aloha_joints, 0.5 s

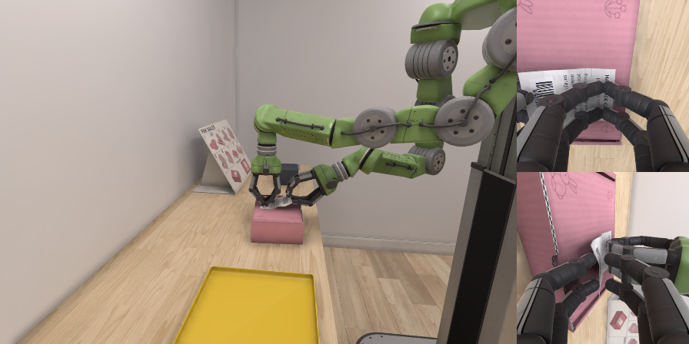R joints -37 -24 15 112 -21 -63 59, 496 -35 101, 87 5 -48, 48 3 88, 8, tips 18 -14 147, 18 10 146, -18 10 146, -18 -12 147. L joints -25 24 46 27 140 117 -11, 578 -32 80, 1 0 -100, 100 6 1, 0, tips 19 6 144, 18 -6 144, -18 -7 145, -18 5 144. Torso joints 727. Base. Camera 497 867 418, 11 -96 -26, -99 -12 1
[-0.433, 0.417, 0.797, 0.464, 2.451, 2.047, -0.195, 0.00, 0.019, 0.006, 0.144, 0.018, -0.006, 0.144, -0.018, -0.007, 0.145, -0.018, 0.005, 0.144, -0.652, -0.413, 0.258, 1.958, -0.359, -1.094, 1.037, 0.06, 0.018, -0.014, 0.147, 0.018, 0.010, 0.146, -0.018, 0.010, 0.146, -0.018, -0.012, 0.147, 0.727, 0.000, 0.000, 0.000]

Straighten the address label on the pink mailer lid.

[-0.431, 0.421, 0.772, 0.460, 2.464, 2.028, -0.185, 0.00, 0.019, 0.005, 0.144, 0.018, -0.002, 0.143, -0.018, -0.001, 0.143, -0.018, 0.002, 0.143, -0.653, -0.415, 0.259, 1.961, -0.357, -1.098, 1.038, 0.06, 0.018, -0.014, 0.146, 0.018, 0.009, 0.146, -0.018, 0.010, 0.146, -0.018, -0.013, 0.146, 0.726, 0.000, 0.000, 0.000]
